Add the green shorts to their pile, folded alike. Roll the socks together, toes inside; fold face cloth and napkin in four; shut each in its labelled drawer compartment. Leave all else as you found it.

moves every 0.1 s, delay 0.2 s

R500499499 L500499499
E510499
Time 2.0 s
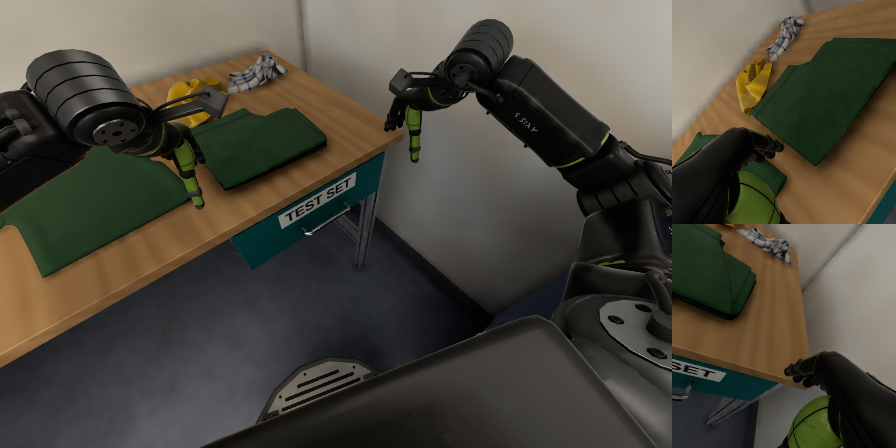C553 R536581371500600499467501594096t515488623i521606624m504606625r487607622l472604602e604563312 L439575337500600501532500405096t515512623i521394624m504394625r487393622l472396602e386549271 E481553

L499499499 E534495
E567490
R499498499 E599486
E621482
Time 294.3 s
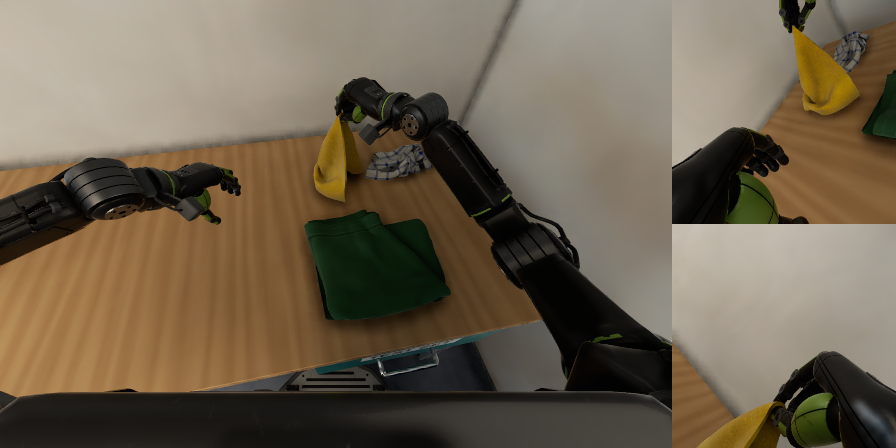C554 R504583393462579548451439561000t517544622i520558625m502548626r487547622l473549609e580588301 L441600341506598517466517408060t515490625i521416626m504415625r488415622l473413609e371558261 E500554

R501484498501504501500
R500476497502506501500
R500470496503508502500
R501468495503509502500
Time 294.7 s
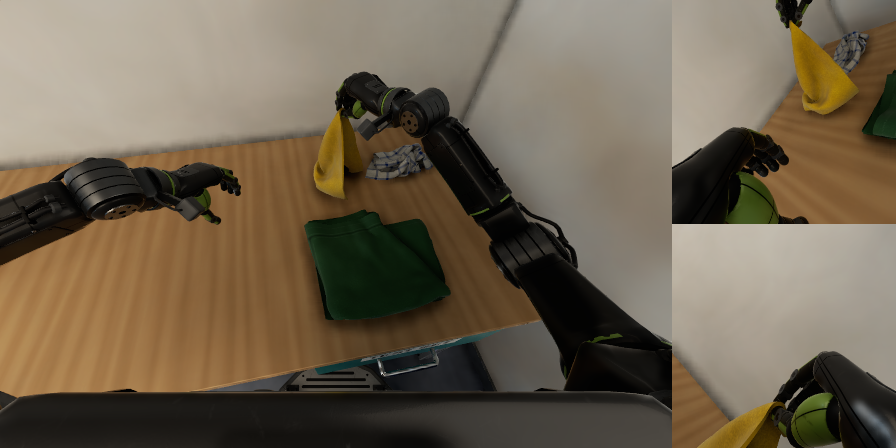C554 R504579393463578550454437563000t517544622i520558625m502548626r487547622l473549609e579588301 L441600341506598517466517408060t515490625i521416626m504415625r488415622l473413609e371558261 E500554

R501468495503509502500
R501467495503510502500
R501468494503510501500
R501468493503510501500
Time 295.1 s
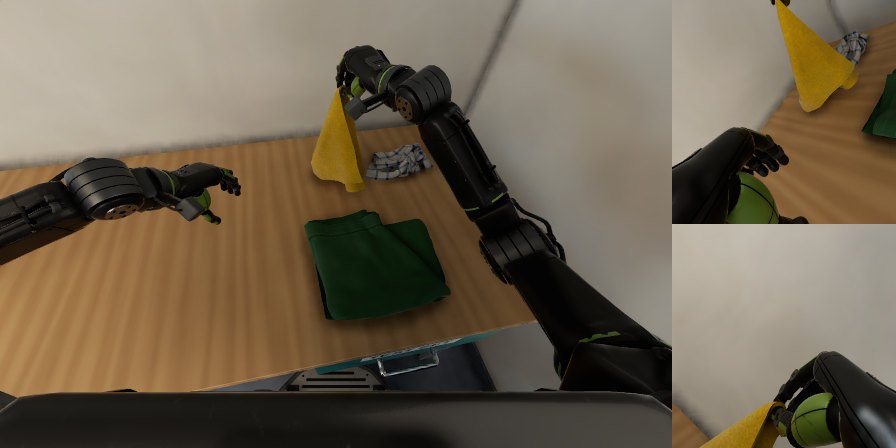C554 R504566392467575558463434565000t517544622i520558625m502548626r487547622l473549609e575588303 L441600341506598517466517408060t515490625i521416626m504415625r488415622l473413609e371558261 E500554

R502468493504511501500e492487509
R504468493504512501500e498483510
R507468491504512501500e501480510
R508470490504512501500e501479510
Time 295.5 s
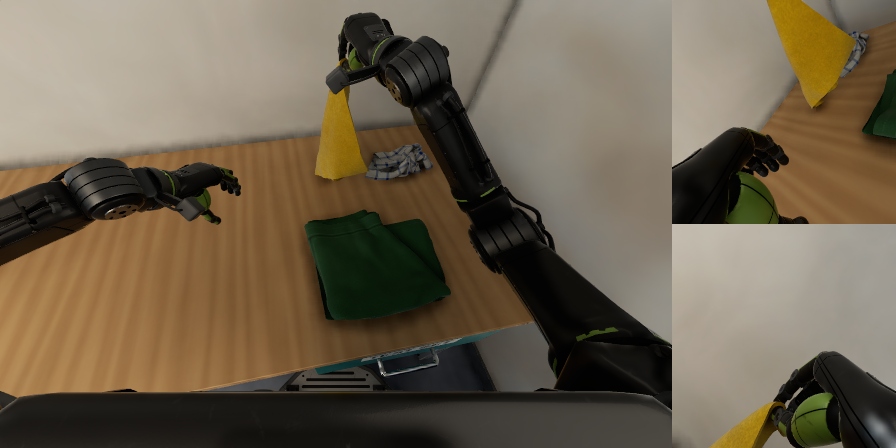C554 R505551390477571567476429567000t517544622i520558625m502548627r487547622l473549609e570584306 L441600341506598517466517408060t515490625i521416626m504415625r488415622l473413609e371558261 E500554

R510471490503512501500e496481509
R510474491503511501500e494486507
R509477492503510501500e498484506
R507484493502507500500e502485505
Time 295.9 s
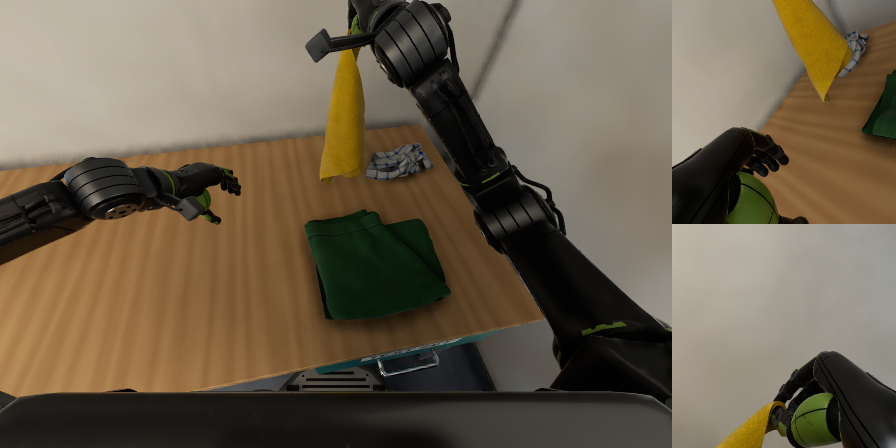C554 R509538386489567574490425566000t517544622i520558625m502549627r487547622l473549609e570576311 L442600341506598517466517408060t515490625i521416626m504415625r488415622l473413609e371558261 E500554

R506488494501505500500e504489503
R504494497e502494502
hold
R501499499500500500500
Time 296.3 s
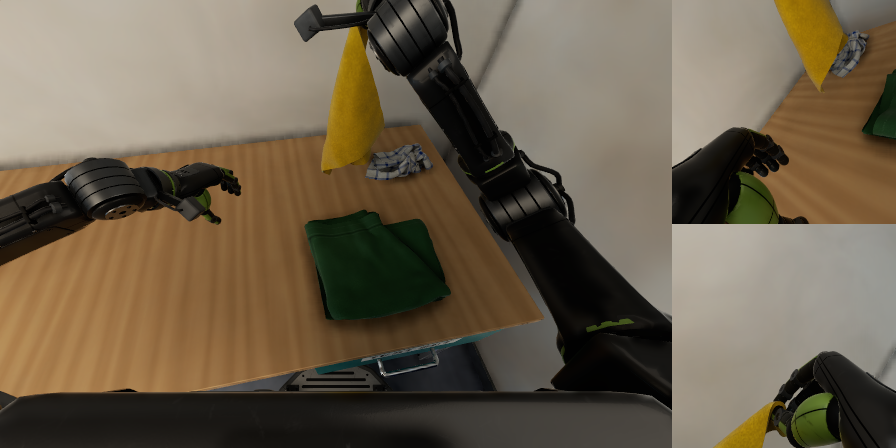C554 R512532384496565576497424564000t517544622i520558625m502549627r487547622l473549609e570570313 L442600341506598517466517408060t515490625i521416626m504415625r488415622l473413609e371558261 E500554

hold
hold
hold
hold
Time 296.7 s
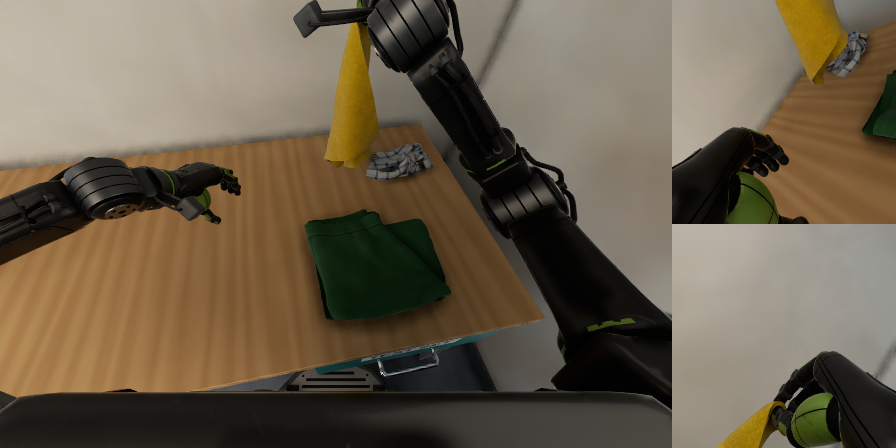C554 R512531384496565576497424564000t517544622i520558625m502549627r487547622l473549609e570569313 L442600341506598517466517408060t515490625i521416626m504415625r488415622l473413609e371558261 E500554

hold
hold
hold
hold
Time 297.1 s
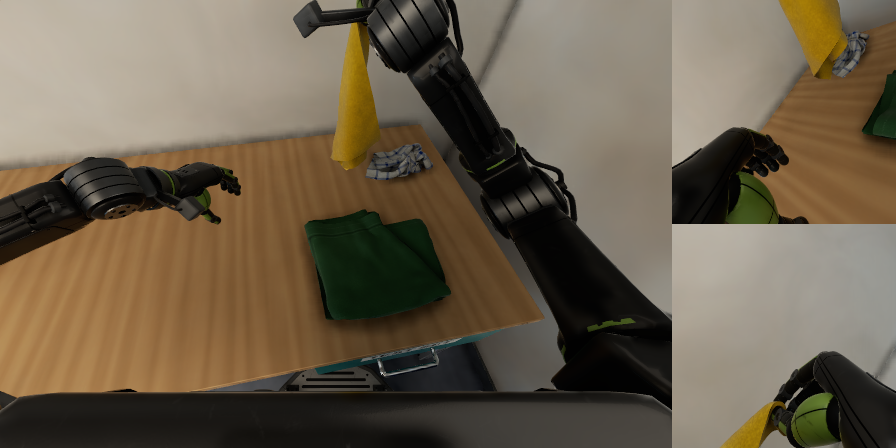C554 R512531384496565576497424564000t517544622i520558625m502549627r487547622l473549609e570569313 L442600341506598517466517408060t515490625i521416626m504415625r488415622l473413609e371558261 E500554

hold
hold
hold
hold
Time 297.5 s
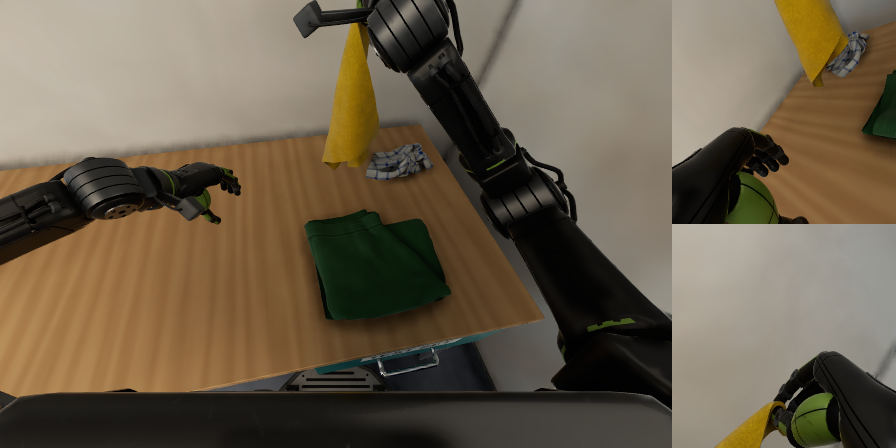C554 R512531384496565576497424564000t517544622i520558625m502549627r487547622l473549609e570569313 L441600341506598517466517408060t515490625i521416626m504415625r488415622l473413609e371558261 E500554

hold
hold
hold
hold
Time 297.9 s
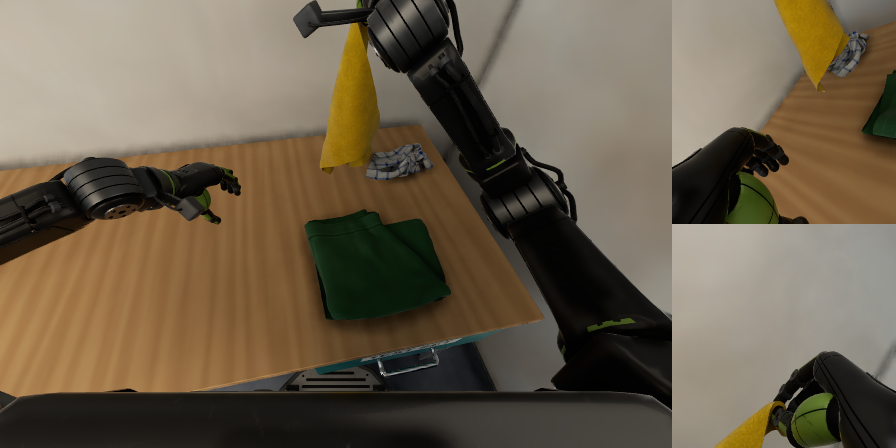C554 R512531384496565576497424564000t517544622i520558625m502549627r487547622l473549609e570569313 L441600341506598517466517408060t515490625i521416626m504415625r488415622l473413609e371558261 E500554

hold
hold
hold
hold
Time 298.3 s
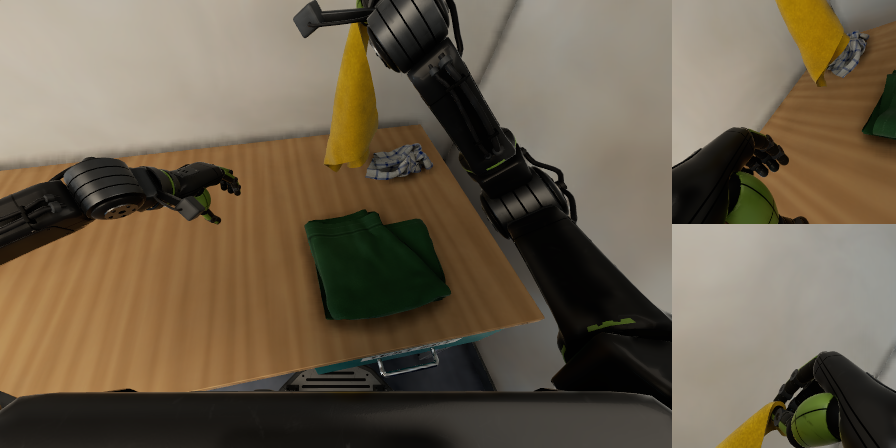C554 R512531384496565576497424564000t517544622i520558625m502549627r487547622l473549609e570569313 L441600341506598517466517408060t515490625i521416626m504415625r488415622l473413609e371558261 E500554

hold
hold
hold
hold
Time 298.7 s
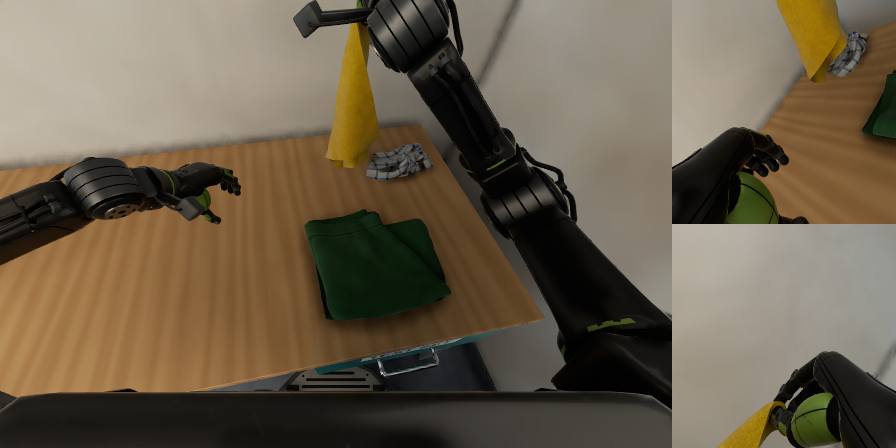C554 R512531384496565576497424564000t517544622i520558625m502549627r487547622l473549609e570569313 L441600341506598517466517408060t515490625i521416626m504415625r488415622l473413609e371558261 E500554

hold
hold
hold
hold
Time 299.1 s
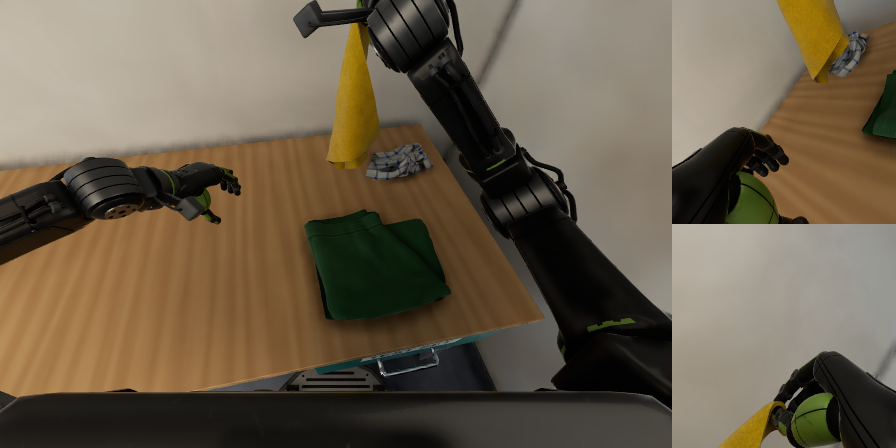C554 R512531384496565576497424564000t517544622i520558625m502549627r487547622l473549609e570569313 L441600341506598517466517408060t515490625i521416626m504415625r488415622l473413609e371558261 E500554

hold
hold
hold
hold
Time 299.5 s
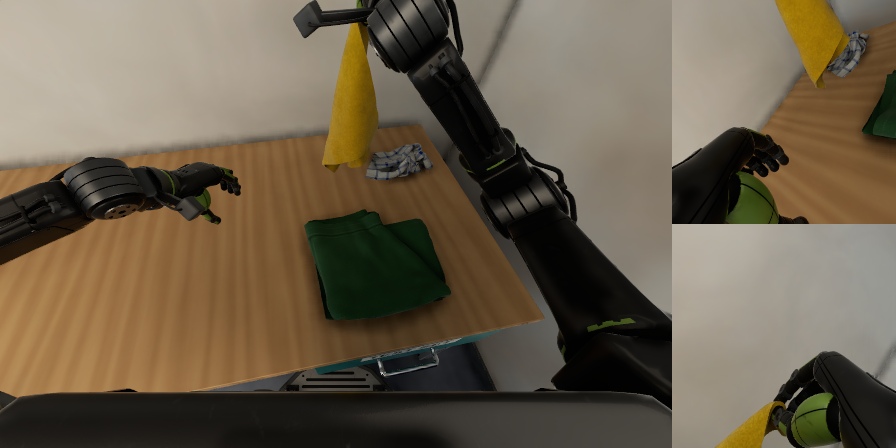C554 R512531384496565576497424564000t517544622i520558625m502549627r487547622l473549609e570569313 L441600341506598517466517408060t515490625i521416626m504415625r488415622l473413609e371558261 E500554

B499502500
B497507501
B494513503
R498498497 B491520505
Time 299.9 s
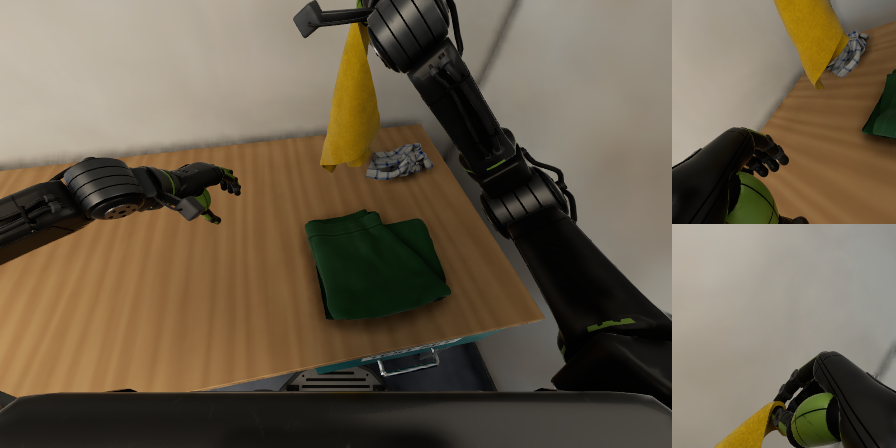C554 R512532384496565576497424565000t517544622i520558625m502549627r487547622l473549609e570569313 L441600341506598516466517408060t515490625i521416626m504415625r488415622l473413609e371558261 E500554

B488527506
B485533507
B483538508
B480543509
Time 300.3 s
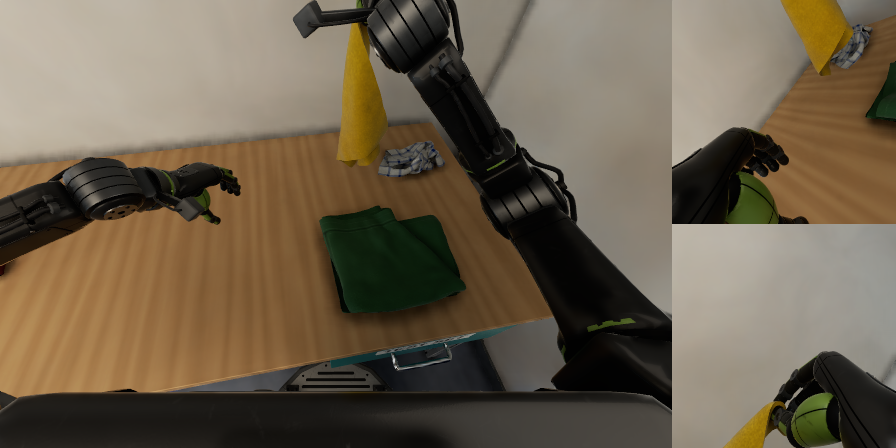C554 R512531384496565576497424564000t517544622i520558625m502549627r487547622l473549609e572569313 L441600340505598517466517408060t515490625i521416626m504415625r488415622l473413609e372558261 E500554

B478548510
B477552511
B475555512
B473557513
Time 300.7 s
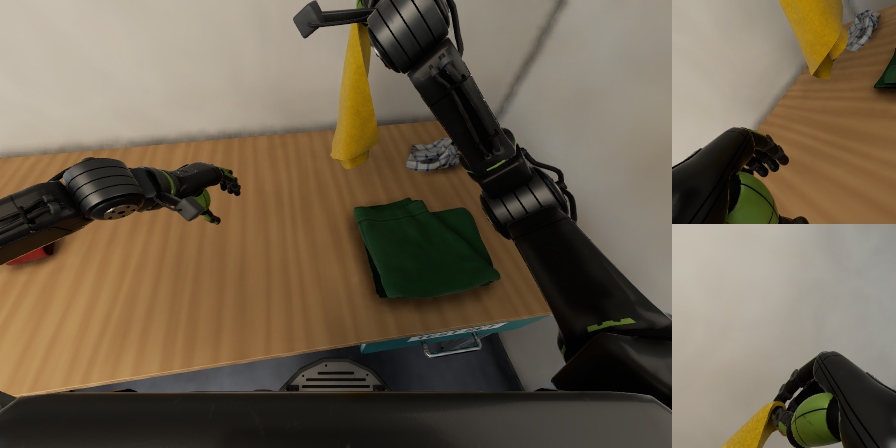C554 R512532384496565576497424564000t517544622i520558625m502549627r487547622l473549609e573569314 L441600340505598517466517408060t515490625i521416626m504415625r488415622l473413609e374558262 E500554

B473559513
B473560513
B472561513
B472560513
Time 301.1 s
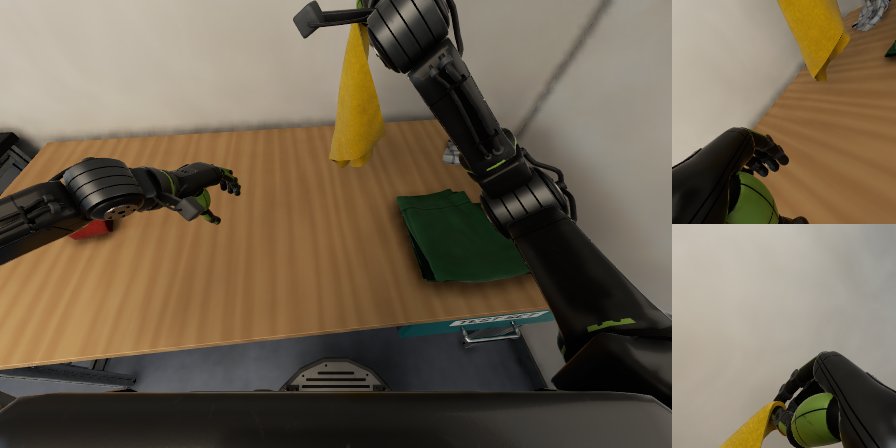C554 R512531384496565576497424564000t517544622i520558625m502549627r487547622l473549609e574569314 L441600341506598517466518408060t515490625i521416626m504415625r488415622l473413609e375558263 E500554

B473559512
B474557512
B475554512
B477551511
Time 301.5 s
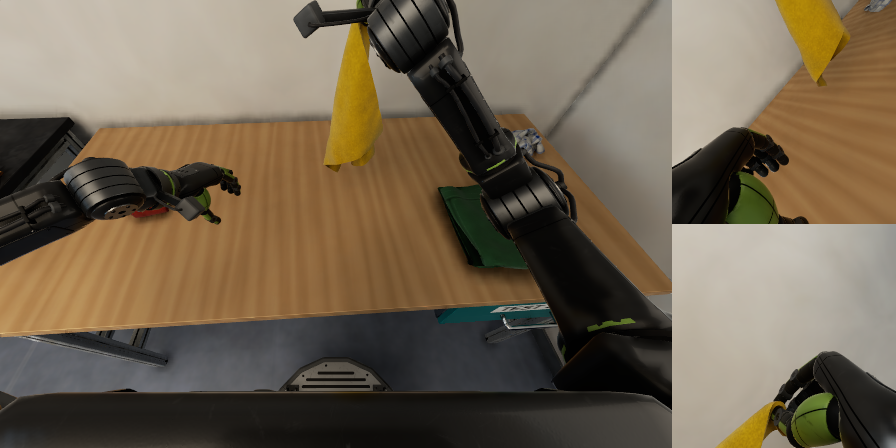C554 R512531384496565576497424564000t517544622i520558625m502549627r487547622l473549609e571569313 L442600341506598517466518408060t515490625i521416626m504415625r488415622l473413609e372558261 E500554

B479547510
B481543509
B483537508
B486532507
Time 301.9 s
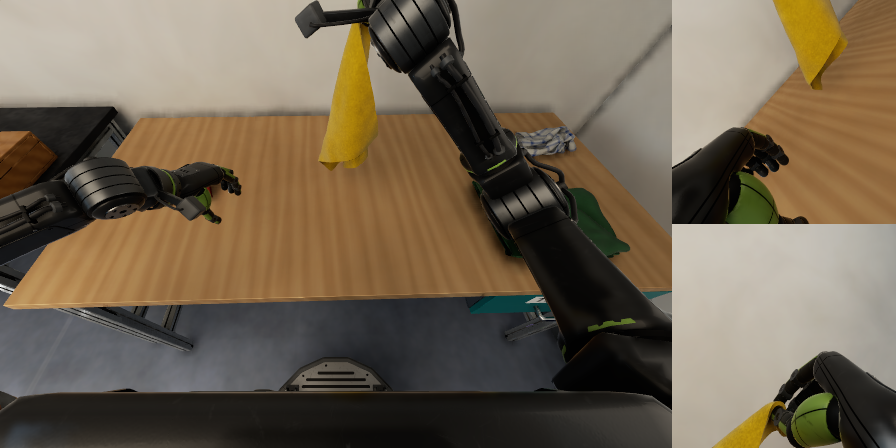C554 R512531384496565576497424564000t517544622i520558625m502549627r487547622l473549609e571569313 L442600341506598517466518408060t515490625i521416626m504415625r488415622l473413609e372558261 E500554

B488526506
B491519504
B494512503
B498506501
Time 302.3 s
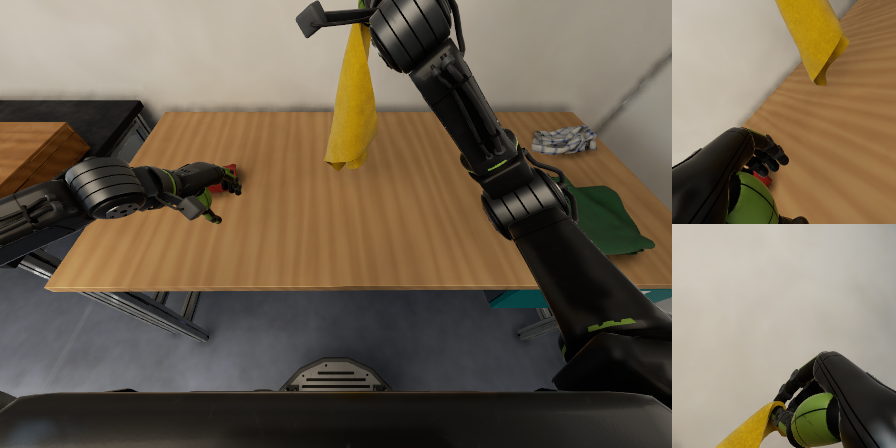C554 R513531384496565576497424564000t517544622i520558625m502549627r487547622l473549609e573569314 L442600341506598517466518408060t515490625i521416626m504415625r488415622l473413609e373558262 E500554

hold
hold
hold
hold
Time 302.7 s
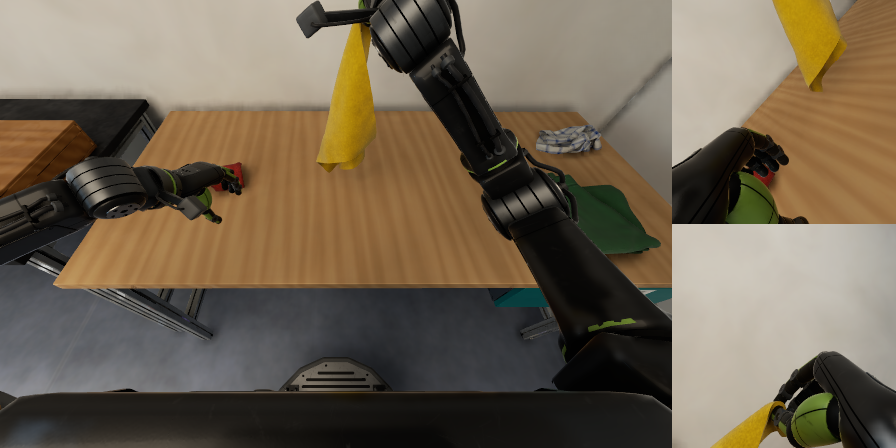C554 R513532384496565576497424565000t517544622i520558625m502549627r487547622l473549609e571569313 L442600341506598517466517408060t515490625i521416626m504415625r488415622l473413609e372558262 E500554

R499498497
hold
hold
L502499500 E500499
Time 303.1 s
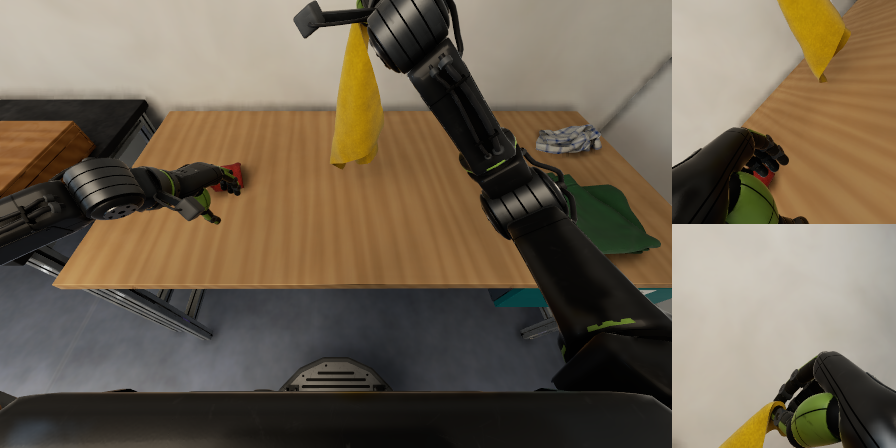C554 R512531384496564576497424564000t517544622i520558625m502549627r487547622l473549609e571569313 L441600341506598517466518408060t515490625i521416626m504415625r488415622l473413609e371558261 E500554

E500487
E500467
E500453
E500458
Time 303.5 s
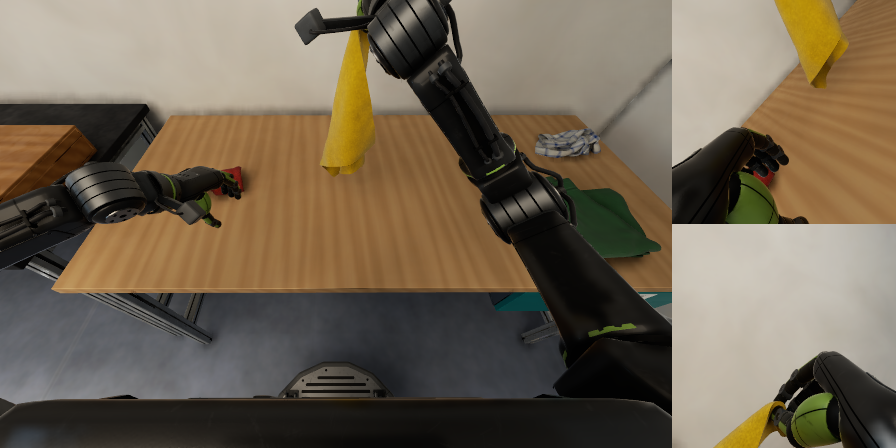C553 R512532384496565576497424565000t517544622i520558625m502549627r487547622l473549609e571569313 L442600341506598516466517408060t515490625i521416626m504415625r488415622l473413609e371558261 E500554

hold
hold
hold
hold
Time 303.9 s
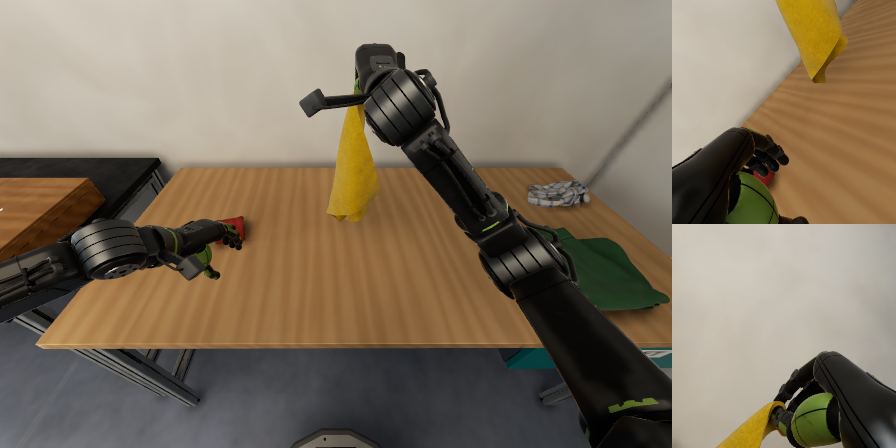C543 R512535381496565576497424564000t517544622i520558625m502549627r487547622l473549609e571573310 L442603338506598517466517408060t515490625i521416626m504415625r488415622l473413609e371561258 E500543

hold
hold
hold
hold
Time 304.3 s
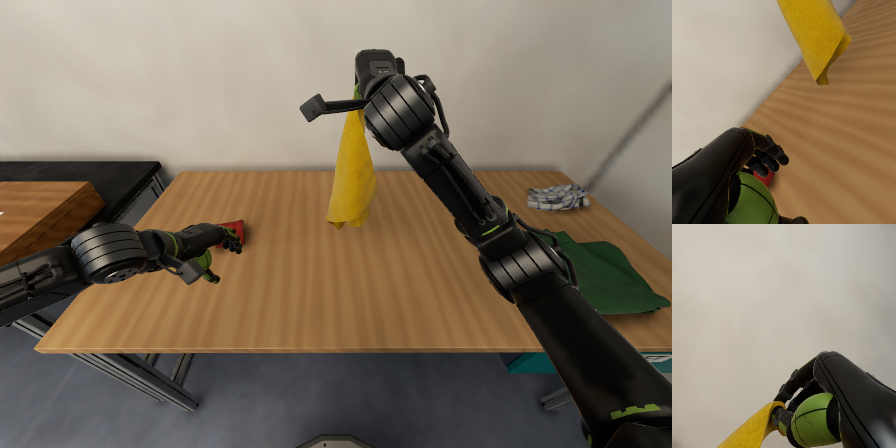C543 R512535381496565576497424564000t517544622i520558625m502549627r487547622l473549609e571573310 L442604338506598517466517408060t515490625i521416626m504415625r488415622l473413609e371561258 E500543

hold
hold
hold
hold
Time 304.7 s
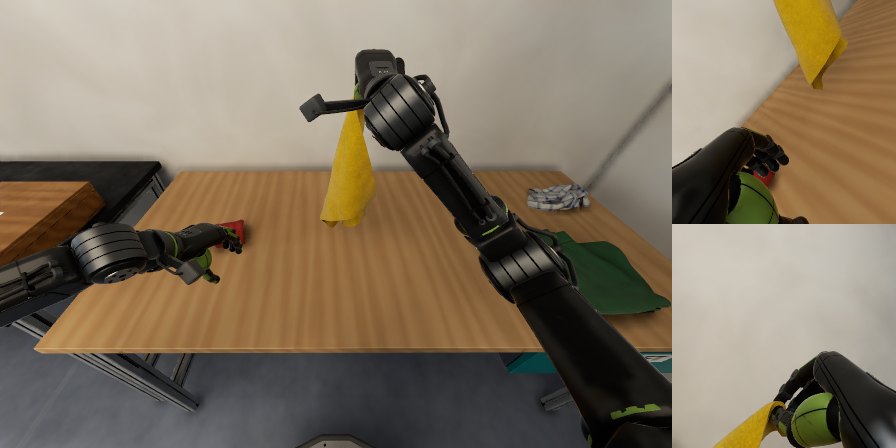C543 R512535381496565576497424564000t517544622i520558625m502549627r487547622l473549609e571573310 L442604338506598517466517408060t515490625i521416626m504415625r488415622l473413609e371561258 E500543

hold
hold
hold
hold
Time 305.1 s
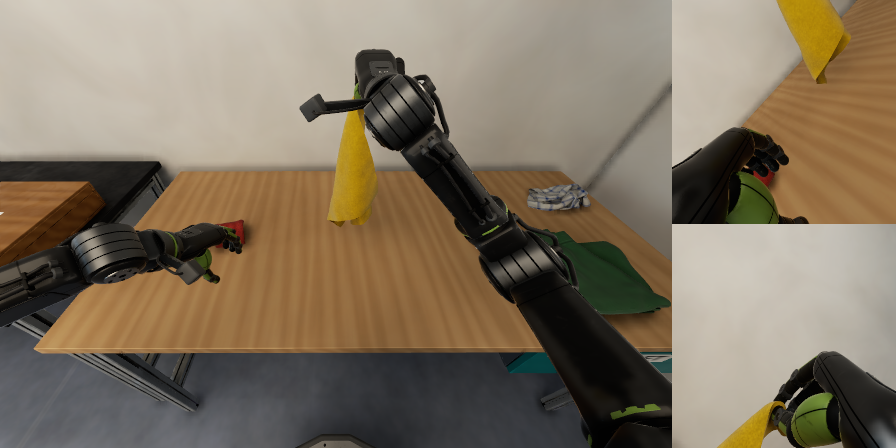C543 R512535381496565576497424564000t517544622i520558625m502549627r487547622l473549609e571573310 L442604338506598517466517408060t515490625i521416626m504415625r488415622l473413609e371561258 E500543

hold
hold
hold
hold
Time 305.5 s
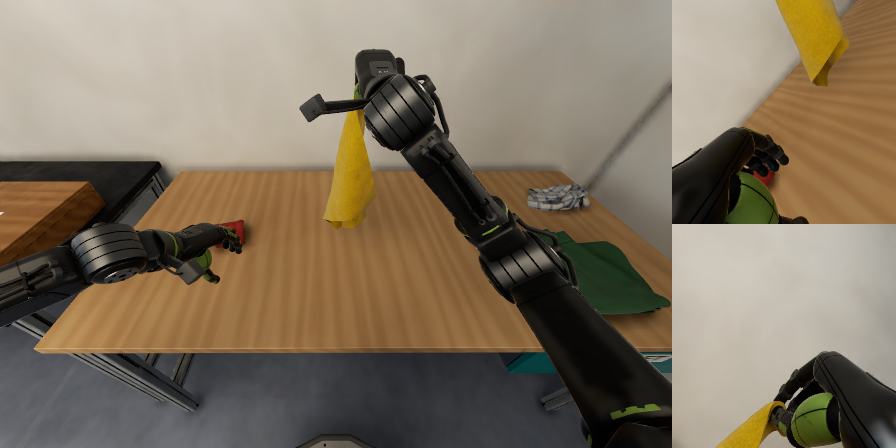C543 R512535381496565576497424564000t517544622i520558625m502549627r487547622l473549609e571573310 L442604338506598517466517408060t515490625i521416626m504415625r488415622l473413609e371561258 E500543

hold
hold
hold
hold
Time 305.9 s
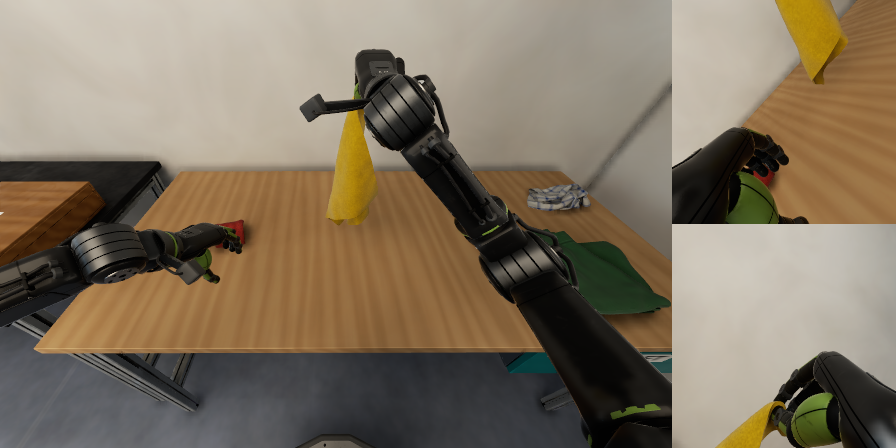C543 R512535381496565576497424564000t517544622i520558625m502549627r487547622l473549609e571573310 L442604338506598517466517408060t515490625i521416626m504415625r488415622l473413609e371561258 E500543

hold
hold
hold
hold
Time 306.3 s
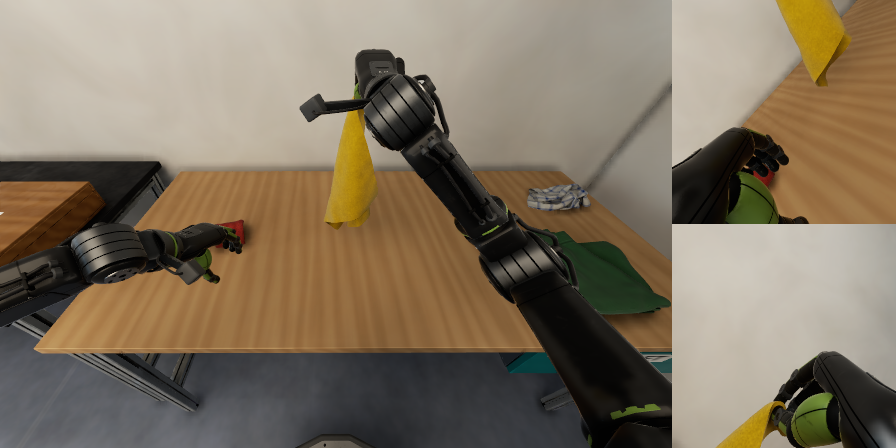C543 R512535381496565576497424564000t517544622i520558625m502549627r487547622l473549609e571573310 L442604338506598517466517408060t515490625i521416626m504415625r488415622l473413609e371561258 E500543

hold
hold
hold
hold
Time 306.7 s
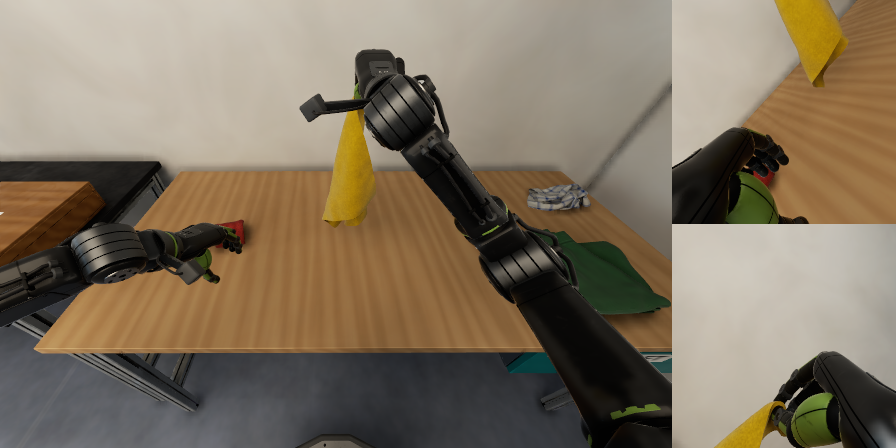C543 R512535381496565576497424564000t517544622i520558625m502549627r487547622l473549609e571573310 L442604338506598517466517408060t515490625i521416626m504415625r488415622l473413609e371561258 E500543

hold
hold
hold
hold
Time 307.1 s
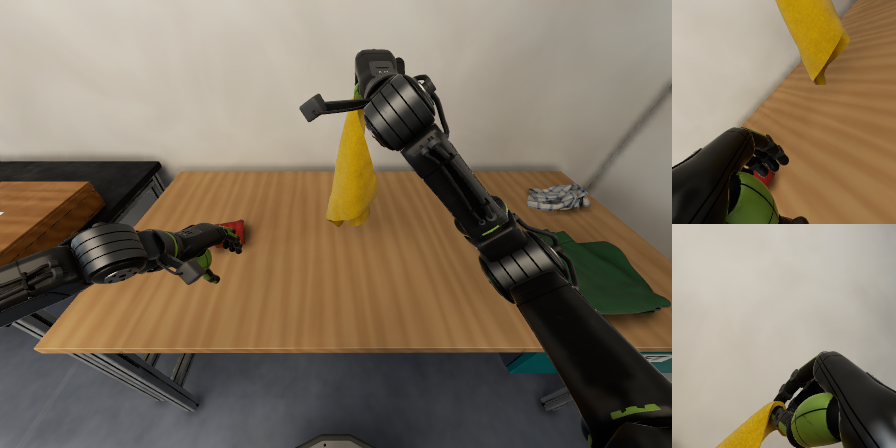C543 R512535381496565576497424564000t517544622i520558625m502549627r487547622l473549609e571573310 L442604338506598517466517408060t515490625i521416626m504415625r488415622l473413609e371561258 E500543

hold
hold
hold
hold
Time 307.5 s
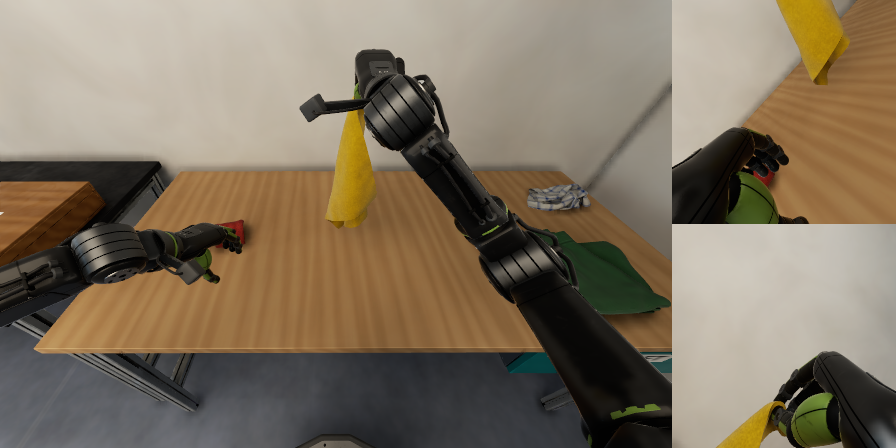C543 R512535381496565576497424564000t517544622i520558625m502549627r487547622l473549609e571573310 L442604338506598517466517408060t515490625i521416626m504415625r488415622l473413609e371561258 E500543

hold
hold
hold
hold
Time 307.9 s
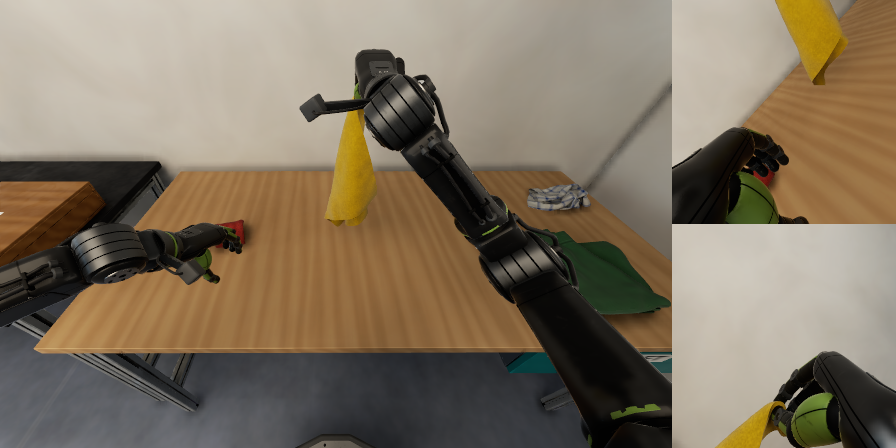C543 R512535381496565576497424564000t517544622i520558625m502549627r487547622l473549609e571573310 L442604338506598517466517408060t515490625i521416626m504415625r488415622l473413609e371561258 E500543

hold
hold
hold
hold
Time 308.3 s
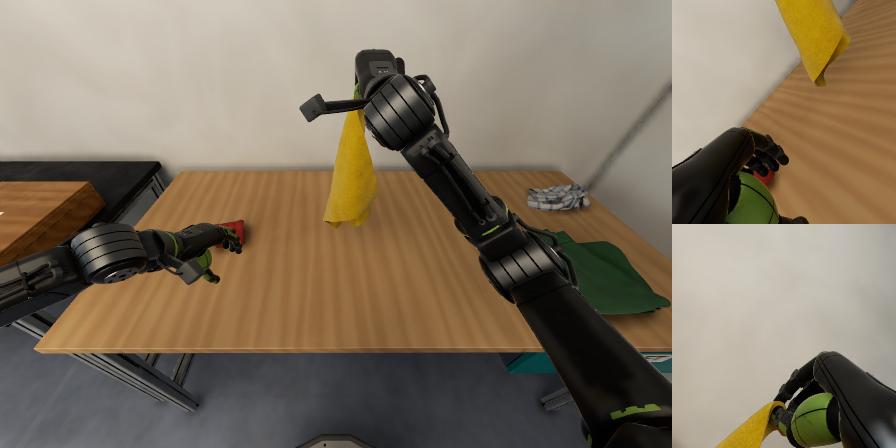C543 R512535381496565576497424564000t517544622i520558625m502549627r487547622l473549609e571573310 L442604338506598517466517408060t515490625i521416626m504415625r488415622l473413609e371561258 E500543

hold
hold
hold
hold
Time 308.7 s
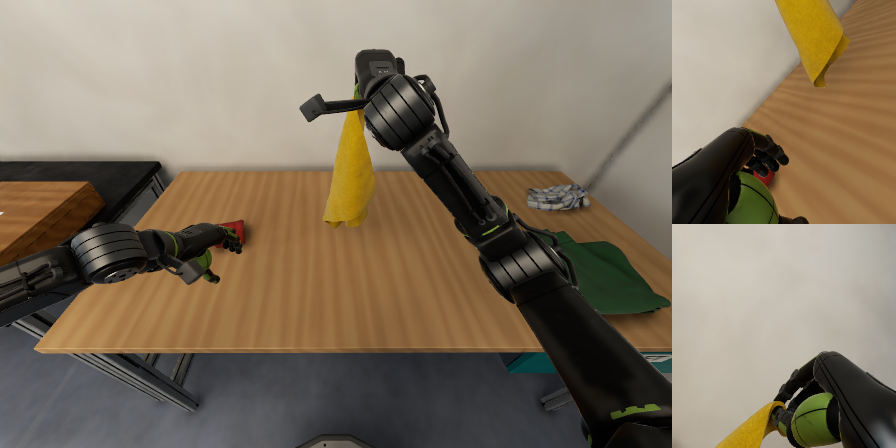C543 R512535381496565576497424564000t517544622i520558625m502549627r487547622l473549609e571573310 L442604338506598517466517408060t515490625i521416626m504415625r488415622l473413609e371561258 E500543

hold
hold
hold
hold
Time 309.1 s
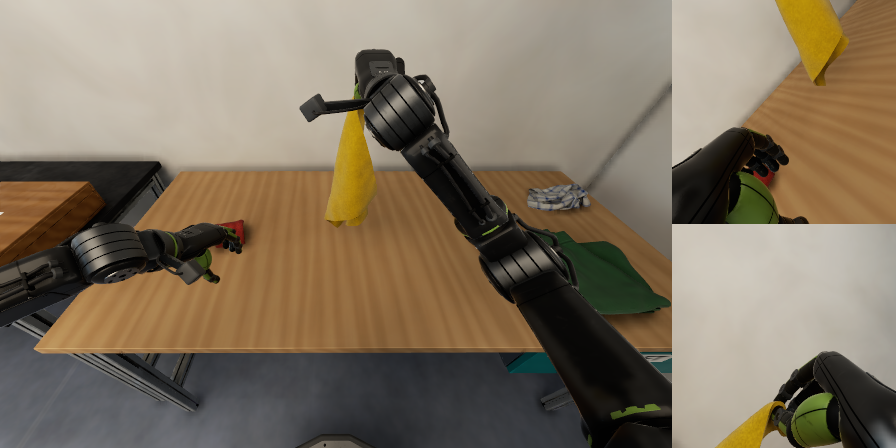C543 R512535381496565576497424564000t517544622i520558625m502549627r487547622l473549609e571573310 L442604338506598517466517408060t515490625i521416626m504415625r488415622l473413609e371561258 E500543

hold
hold
hold
hold
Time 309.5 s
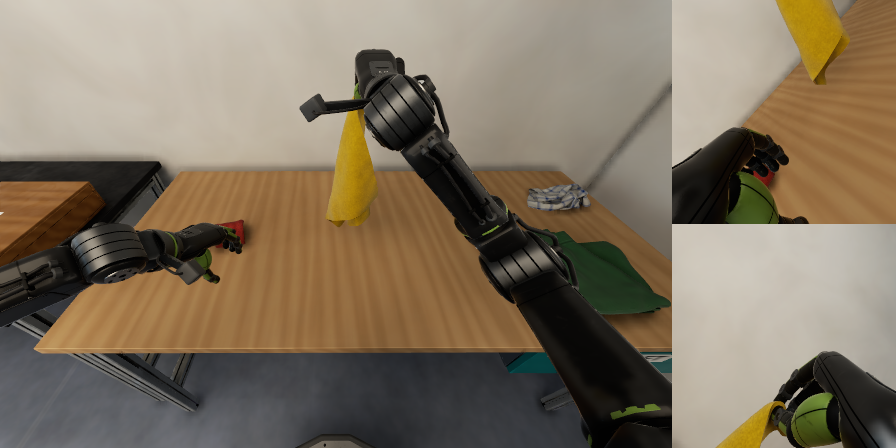C543 R512535381496565576497424564000t517544622i520558625m502549627r487547622l473549609e571573310 L442604338506598517466517408060t515490625i521416626m504415625r488415622l473413609e371561258 E500543

hold
hold
hold
hold
